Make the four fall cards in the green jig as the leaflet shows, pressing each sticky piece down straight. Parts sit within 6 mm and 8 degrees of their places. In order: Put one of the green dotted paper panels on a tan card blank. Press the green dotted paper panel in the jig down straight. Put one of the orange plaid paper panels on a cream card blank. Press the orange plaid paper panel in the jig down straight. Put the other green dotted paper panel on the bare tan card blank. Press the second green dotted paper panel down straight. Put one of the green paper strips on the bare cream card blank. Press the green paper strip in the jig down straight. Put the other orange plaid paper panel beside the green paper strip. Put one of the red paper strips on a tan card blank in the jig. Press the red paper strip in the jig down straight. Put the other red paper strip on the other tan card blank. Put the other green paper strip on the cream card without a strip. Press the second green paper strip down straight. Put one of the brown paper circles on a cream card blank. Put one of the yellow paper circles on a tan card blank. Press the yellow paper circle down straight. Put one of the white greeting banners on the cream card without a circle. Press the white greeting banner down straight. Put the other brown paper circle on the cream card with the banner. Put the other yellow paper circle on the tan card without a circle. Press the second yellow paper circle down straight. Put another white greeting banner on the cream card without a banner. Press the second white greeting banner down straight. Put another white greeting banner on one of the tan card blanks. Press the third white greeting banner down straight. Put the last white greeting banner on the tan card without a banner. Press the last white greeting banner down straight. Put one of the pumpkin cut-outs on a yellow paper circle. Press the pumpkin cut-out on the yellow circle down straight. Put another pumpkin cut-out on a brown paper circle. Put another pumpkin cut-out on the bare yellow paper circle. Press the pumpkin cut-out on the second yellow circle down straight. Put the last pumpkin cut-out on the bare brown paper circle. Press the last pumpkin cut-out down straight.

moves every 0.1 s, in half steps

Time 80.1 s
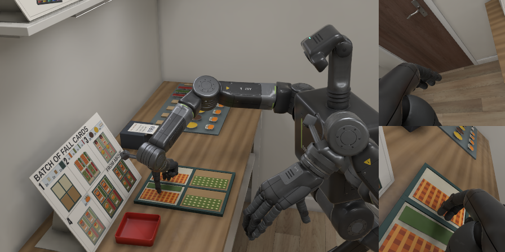C528 R466724562502600506529493595055t515512624i523582626m506582625r490540566l479539560e506649587 L534644412500600500599500516096t515512623i521394624m504394625r487393622l472396602e608650392

R489412531500474500500t500501500i500497500m500497500
R484406542500466500500t500504500i500498500m500498500r500500499l500501499e519432547
R481406546500462500500t499500500i500497500m500498500r499500500l500501500e521432548
R481406546500460500500t500504500i500495500m500496500e527436551
R481408548500460500500t500501500i500499500m500499500r500500501e528444553
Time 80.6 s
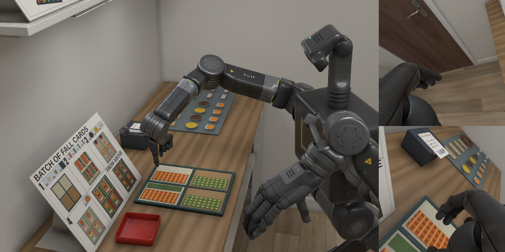C528 R462702570500600506502494600041t515518624i523574626m506574625r490540566l479539559e511634599 L534644412500600500599500516096t515512623i521394624m504394625r487393622l472396602e608651392

R481408548500458500500t501506499i500497499m500497499r500500499l500500499e532446553
R481410548498460500500t500502500i500499500m500499500r501500500l500499500
R483416548498460500500t500503500i500498500m500498500
R483424546500460502500t500505500i500496500m500497500r500500498l501500499
R487432547500458502500t500499500i501500500m500500501r499500500l501500500
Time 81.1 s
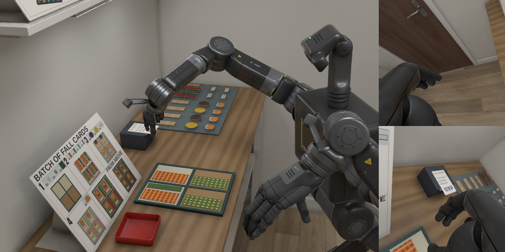C528 R457681582498600505467495594034t515523624i523571625m506571625r490540566l478539559e519623613 L534644412500600500599500516096t515512623i521394624m504394625r487393622l472396602e608651392

R489436549500458500500t500499500i500501500m500501500r500500501
R491444549500460500500i500502500l500500501e540482555
R491452547500460500500t500499500
R493460547498460500500
R495466548498460500500
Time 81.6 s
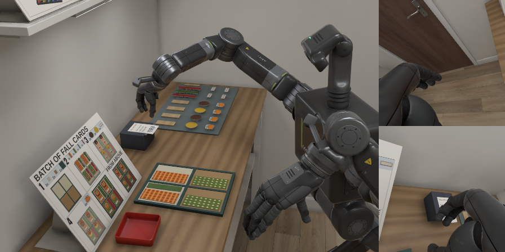C528 R454668593497600504436495577036t515522624i524572625m506572625r490540566l479539560e529620627 L534644412500600500599500516096t515512623i521394624m504394625r487393622l472396602e608651392

R497474548500460500500
R499480546500460500500
R501488545500458500500
R503492545498458500500
R503498547498460500500e539526548
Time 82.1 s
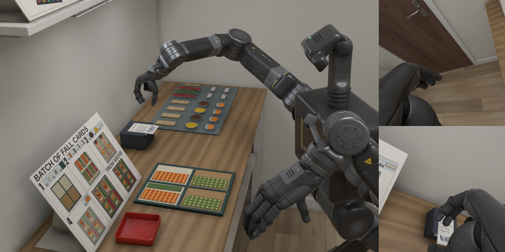C528 R453664603496600503415495553036t515521624i524572625m506572625r490540566l479539560e538626641 L534644412500600500599500516096t515512623i521394624m504394625r487393622l472396602e608651392

R503498547500460500500
R503498545500460500500
R504498543500460500500
R502500543500462500500
R502500543500462500500
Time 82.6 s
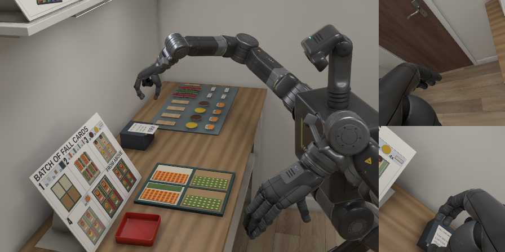C528 R454664615496600501402496518036t515521624i524572625m506572625r490540566l479539560e546633650 L534644412500600500599500516096t515512623i521394624m504394625r487393622l472396602e608651392

R504502541500464500500
R504502539500464500500
R504504539500464500500
R505508537500464500500
R506514537500466498500
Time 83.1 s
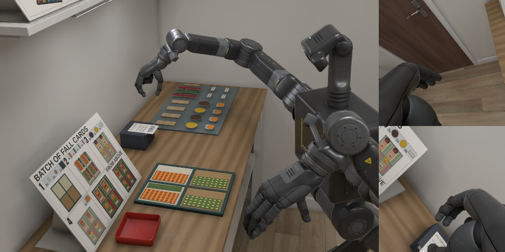C528 R455665624496600500401496487036t515521624i524572625m506572625r490540566l479539560e551639655 L534644412500600500599500516096t515512623i521394624m504394625r487393622l472396602e608651392

R506518537500466498500
R508522538500466500500e515514510
R511526536500466500500
R512530538500466500500
R513536536500466500500
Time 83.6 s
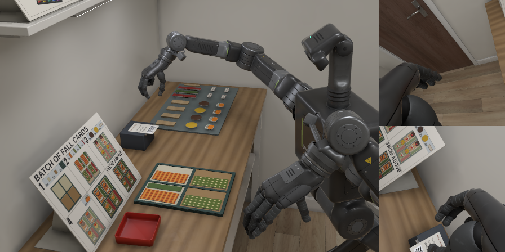C528 R457670633497600499407497462036t515521624i524572625m506572625r490540566l479539560e553643657 L534644412500600500599500516096t515512623i521394624m504394625r487393622l472396602e608650392

R515542537500466500500
R515546537500466498500
R517550537500466498500
R517554535502464500500
R521560536502466500500
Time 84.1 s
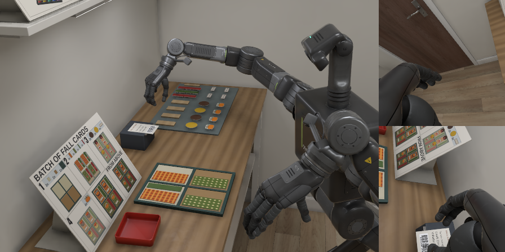C528 R461683643498600498424498435036t515521624i524572625m506572625r490540566l479539560e553647658 L534644412500600500599500516096t515512623i521394624m504394625r487393622l472396602e608650392

R521564536500466500500
R521566536500466498500
R521566536500466500500
R521566534502466500500
R523568536502466500500
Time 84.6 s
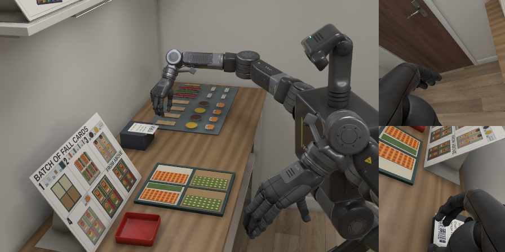C528 R466699652499600498446498416036t515521624i524572625m506572625r490540566l479539560e551652657 L534644412500600500599500516096t515512623i521394624m504394625r487393622l472396602e608650392

R521568534502464500500e464512484
R521566534500466500500
R518556529500470500500
R517546523502478498500
R510526514502486500500
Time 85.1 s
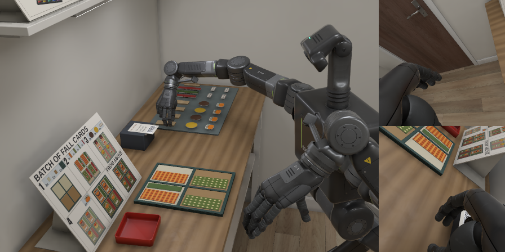C528 R471715659500600499470499405036t515521624i524572625m506572625r490540566l479539560e542656653 L534644412500600500599500516096t515512623i521394624m504394625r487393622l472396602e608651392

hold
hold
hold
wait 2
R498498498
hold
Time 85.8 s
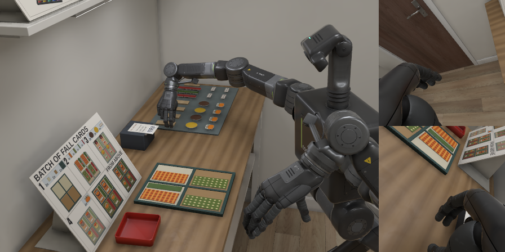C528 R471716660499600499473499404036t515521624i524572625m506572625r490540566l479539560e542657652 L534644412500600500599500516096t515512623i521394624m504394625r487393622l472396602e608651392

hold
hold
hold
B499495500
B496488500
B493478500
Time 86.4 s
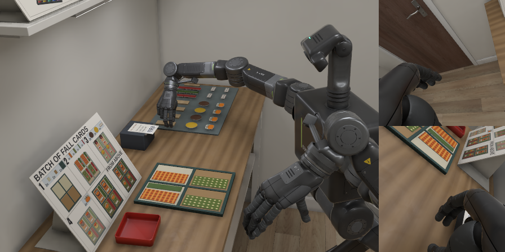C528 R471716661499600499473499404036t515521624i524572625m506572625r490540566l479539560e542657654 L534644413500600500599500516096t515512623i521394624m504394625r487393622l472396602e608651395

R503502507 B491469500
B489460500
B486453500
B484446500
B483441500
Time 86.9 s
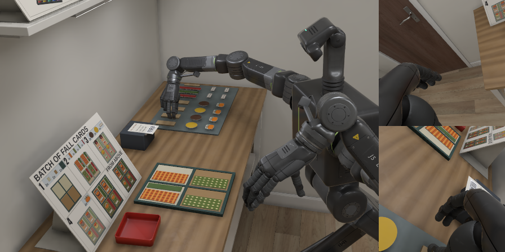C528 R474716684499600499473499404036t515521624i524572625m506572625r490540566l479539560e544657676 L537644436500600500599500516096t515512623i521394624m504394625r487393622l472396602e611651417

B482438500
B480434500
B480432500
B480432500
B481434500
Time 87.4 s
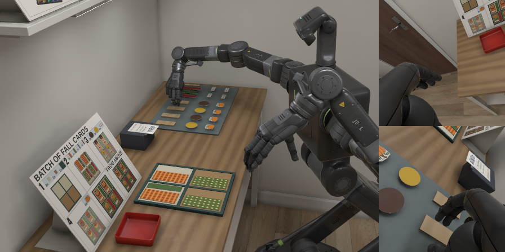C528 R478716719499600499473499404036t515521624i524572625m506572625r490540566l479539560e549657711 L542643472500600500599500516096t515512623i521394624m504394625r487393622l472396602e615651452

B481436500
B482439501
B484444501
B486450500
B487457499
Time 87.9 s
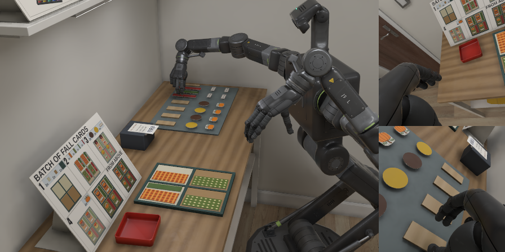C528 R482716751499600499473498404036t515521624i524572625m506572625r490540566l479539560e553657743 L546643503500600500599500516096t515512623i521394624m504394625r487393622l472396602e619651483

B489465500
B492473500
B495482500
B498492500
hold
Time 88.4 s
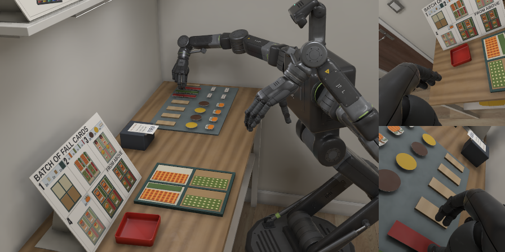C528 R484716764499600499473498404036t515521624i524572625m506572625r490540566l479539560e554657756 L547643517500600500599500516096t515512623i521394624m504394625r487393622l472396602e621651496

hold
hold
hold
hold
hold
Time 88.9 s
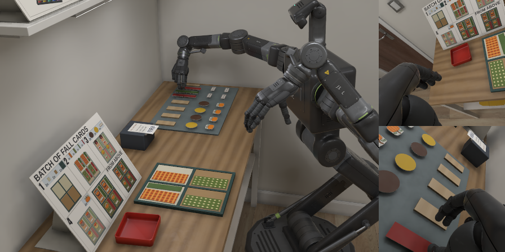C528 R483716763499600499473499404036t515521624i524572625m506572625r490540566l479539560e554657755 L547644516500600500599500516096t515512623i521394624m504394625r487393622l472396602e621651496

hold
hold
R501516504
R504536511
R506554515
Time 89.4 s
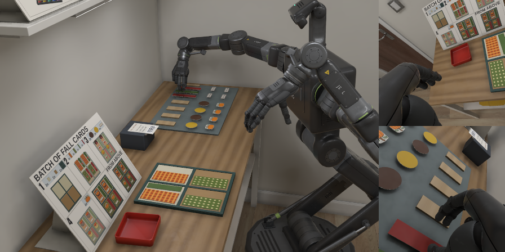C528 R484718764499600499473499404036t515521624i524572625m506572625r490540566l479539560e553659755 L547644516500600500599500516096t515512623i521394624m504394625r487393622l472396602e621651496

R504556513e486540488
R503550509e488538488
R502536502e491528491
R502518500e494514497
hold
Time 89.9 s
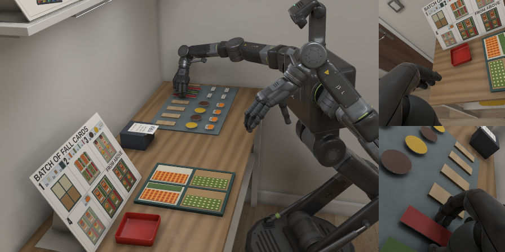C528 R484730766499600499473498404036t515521624i524572625m506572625r490540566l479539560e550666752 L547644516500600500599500516096t515512623i521394624m504394625r487393622l472396602e621651496

hold
R500502500500500498500t500502500i500498500m500498500
Rt501508500i500492500m500492500
Rt500511500i500488500m500488500
R500502498t500512500i500488500m500488500
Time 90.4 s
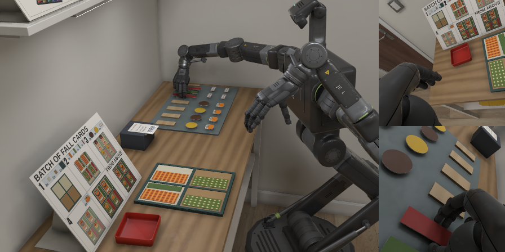C528 R484730767500600500473500404027t515523625i524565625m506566625r490540566l479539560e550666752 L547644516500600500599500516096t515512623i521394624m504394625r487393622l472396602e621651496

Rt500510500i500495500m500495500
Rt501506498i500499499m500500499r500500499
Rt501510497i499498498m500498498r500500498l500500498
Rt502515496i499495498m500496497r500500497l501500497
Rr500500497
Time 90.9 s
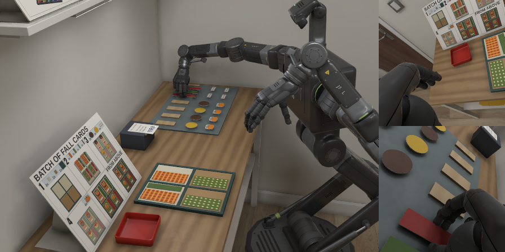C528 R484730767500600500473500404024t514524625i524563625m507563625r491540565l479539558e550666752 L547644516500600500599500516096t515512623i521394624m504394625r487393622l472396602e621651496

Rm500495498r500500497l501501497
Rr500500497
Rr500500497l500500498
Rr499500497l500500498
hold
R499492496r500501497l500501498
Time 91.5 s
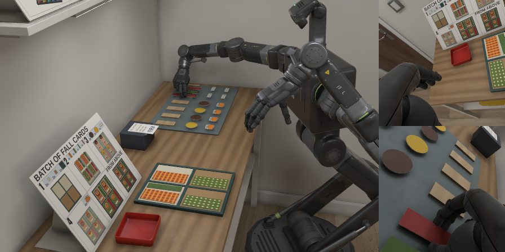C528 R484730767500600500473500404024t514524625i524562625m507563625r490540559l479540554e550666752 L547644516500600500599500516096t515512623i521394624m504394625r487393622l472396602e621651496

R499474494
R494458483
R491452466i499494498r499501498l500501498
R485458441
R476464417
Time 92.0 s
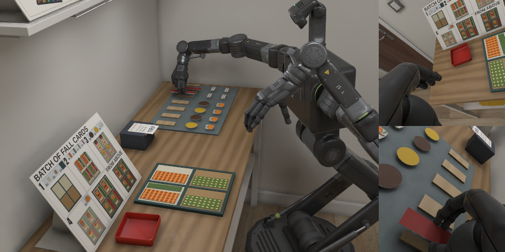C528 R482722760500600499473499404023t515525625i524563625m507564625r490541556l478541551e554661755 L547643516500600500599500516096t515512623i521394624m504394625r487393622l472396602e621651496

R469470398r500502499
R466470390
R467472386e489482492
R467470386
R469472386
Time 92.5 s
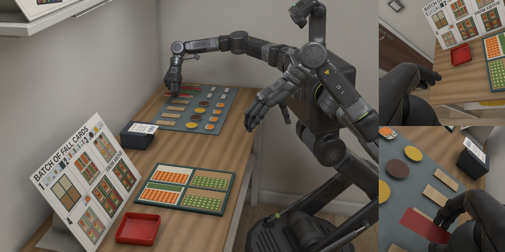C528 R475716737500600500473500404023t515525625i524563625m507564625r490543556l478541551e553657755 L547644516500600500599500516096t515512623i521394624m504394625r487393622l472396602e621650496

R471474384
R475476383
R481480384e469484475
R485482382
R490484379
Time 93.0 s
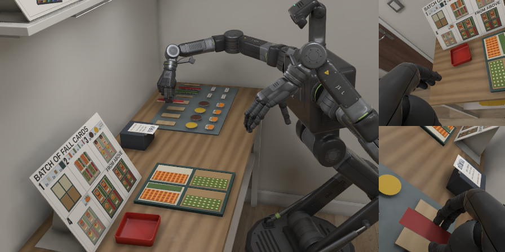C528 R469710705500600500473500404023t515525625i524563625m507564625r490543556l478541551e545654749 L547644516500600500599500516096t515512623i521394624m504394625r487393622l472396602e621651496

R494486382
R498490380e467486465
R502492381e466482460
R506494380
R510496380
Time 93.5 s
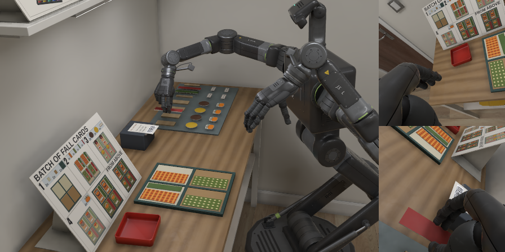C528 R468708675500600500473500404023t515525625i524563625m507564625r490543556l478541551e537651739 L547644515500600500599500516096t515512623i521394624m504394625r487393622l472396602e621650496

R512498382
R512498382e464484444
R512498380
R514498383
R518500381e466488428
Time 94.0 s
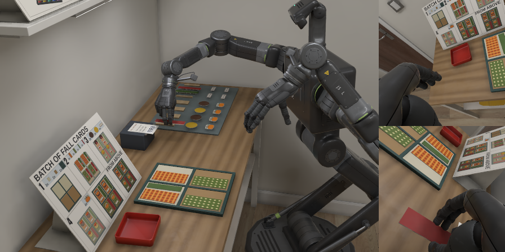C528 R471708645500600500473500404023t515525625i524563625m507564625r490543556l478541551e528649725 L547644515500600500599500516096t515512623i521394624m504394625r487393622l472396602e621651496

R520500384e469486425
R524502384e472484419
R526504385e476488417
R529504385e481486414
R535508388
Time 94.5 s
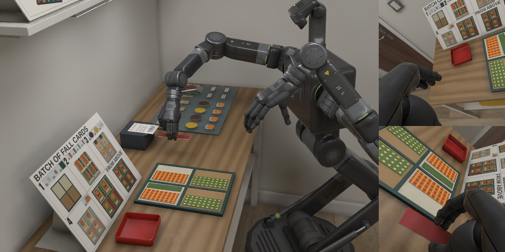C528 R476709616500600500473500404023t515525625i524563625m507564625r490543556l478541551e521645704 L547644515500600500599500516096t515512623i521394624m504394625r487393622l472396602e621651496

R537508390
R541512391
R545512391e498496407
R551514392e504490404
R550514394
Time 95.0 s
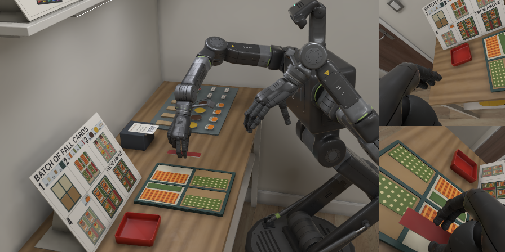C528 R486712588500600500473500404023t515525625i524563625m507564625r490543556l478541551e520644682 L547644515500600500599500516096t515512623i521394624m504394625r487393622l472396602e621650496

R554518397
R556518397e514524407
R556516399e517542416
R555516403e518558420
R547514418e521558430
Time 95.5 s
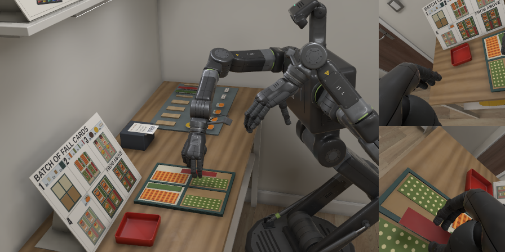C528 R500717562500600500473500404023t515525625i524563625m507564625r490543556l478541551e523651660 L547644515500600500599500516096t515512623i521394624m504394625r487393622l472396602e621650496

R538510439e519550444
R522502463e515530466
hold
R502498498
hold
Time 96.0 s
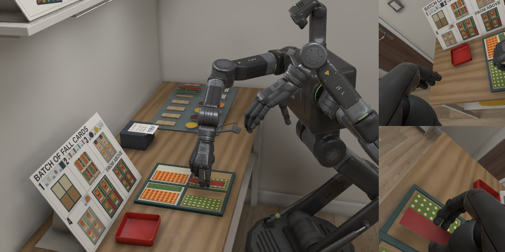C528 R505719553500600499473499404023t515525625i524563625m507564625r490543556l478541551e526658653 L547644515500600500599500516096t515512623i521394624m504394625r487393622l472396602e620650496

hold
hold
hold
R503496505
hold
hold
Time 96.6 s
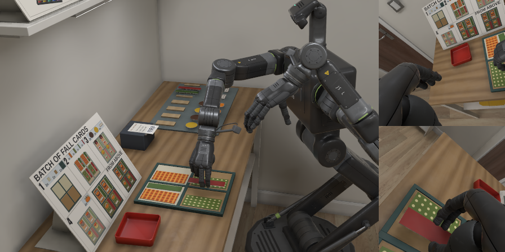C528 R505719553500600499473499404023t515525625i524563625m507564625r490543556l478541551e526658653 L547644515500600500599500516096t515512623i521394624m504394625r487393622l472396602e621650496

hold
R497518504e502522498
R495538503500502500500e503544494
R495548503e505554495
R498538502t501511498i500496499m499496499e507548495
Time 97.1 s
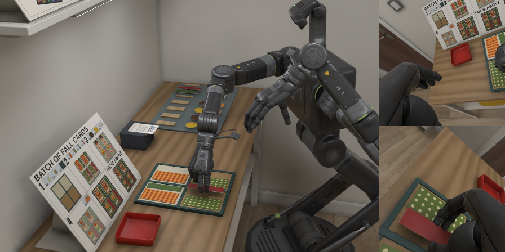C528 R504726553500600499472500404023t515525625i524563625m507564625r490543556l478541551e526665653 L547644515500600500599500516096t515512623i521394624m504394625r487393622l472396602e620651496

R502522502t500504500i500499500m500499500e505530497
Rt500499500i500501500m500501500e503512496
Rt500499500
Rt500498500i500502500m500502500
Rt500498500i500503500m500502500
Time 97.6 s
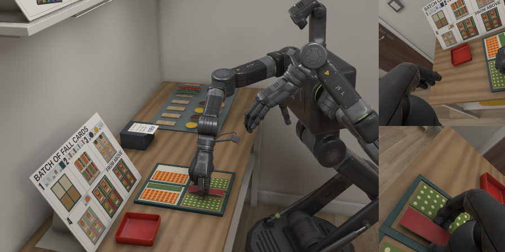C528 R504728553500600499472499404028t515523625i524565626m507566625r490543556l478541551e527668653 L547644515500600500599500516096t515512623i521394624m504394625r487393622l472396602e620651496

Rt500495500i500507500m500506500r500499501l500499501
Rt500498500r500499502l501497503
R502498502t500500499r500498506l500499504
Rm500502500r500499504l500499503
Rr500497504l500501504
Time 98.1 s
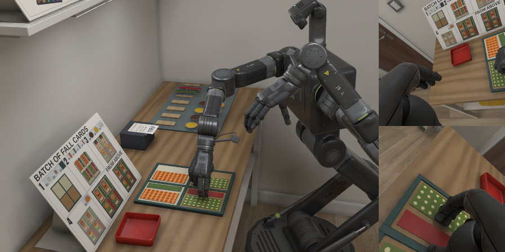C528 R504728553500600499472499404035t515521624i524572625m507571625r490541561l478540555e527668653 L547644515500600500599500516096t515512623i521394624m504394625r487393622l472396602e620651496

Rr500498504l501499504
hold
Rl501499502
Rr500501501l500500502
Rr500501501
R503494507502500500500r500501501
R504486513504500501500r500501501e499498506
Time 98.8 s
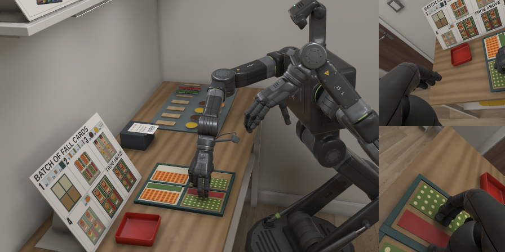C528 R504728553500600500472500404035t515521624i524572625m507572625r490540565l479539560e527668653 L547644515500600500599500516096t515512623i521394624m504394625r487393622l472396602e620651496

R506484525506500499500e494502511
R511490536510500498500e493504517
R511502536511502496500
R507512519
R505516507502500498500
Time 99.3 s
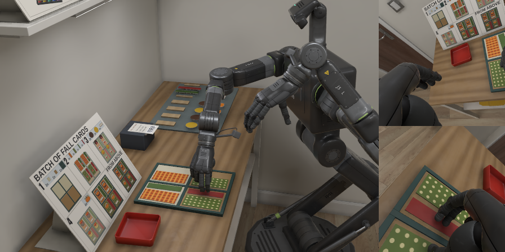C528 R506727560502600506471507404035t515521624i524572625m507572625r490540566l479539560e525669657 L547644515500600500599500516096t515512623i521394624m504394625r487393622l472396602e621650496

hold
R502504502
Ri500501500m499501500
hold
R501500504i500502500
R501478508502502500500
